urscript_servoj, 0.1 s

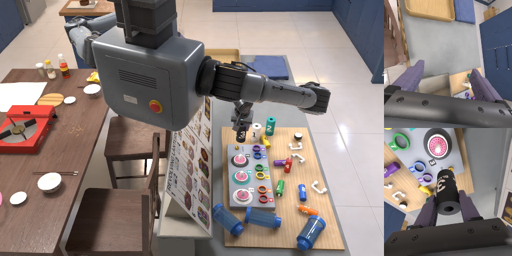R joints 58 51 -94 115 -52 -44 126, 408 -191 223, 33 8 -94, -21 98 1, 45. L joints 70 58 -69 102 -55 -14 -46, 615 247 459, 55 -34 -76, 5 -90 43, 94. Torso joints 666. Base. Camera -820 -551 1304, 68 34 -65, 43 -90 -2
servoj([1.0059, 0.8834, -1.6360, 2.0054, -0.9108, -0.7623, 2.2077]) # right
rq_move(132) # right
servoj([1.2287, 1.0192, -1.2032, 1.7765, -0.9645, -0.2423, -0.7966]) # left
rq_move(0) # left
set_torso([0.666])
set_base([0.000, 0.000, 0.0000])

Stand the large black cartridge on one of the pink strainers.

servoj([0.9645, 0.9593, -1.6771, 2.0974, -0.8449, -0.8340, 2.2205]) # right
rq_move(149) # right
servoj([1.2293, 1.0190, -1.2033, 1.7752, -0.9649, -0.2428, -0.7976]) # left
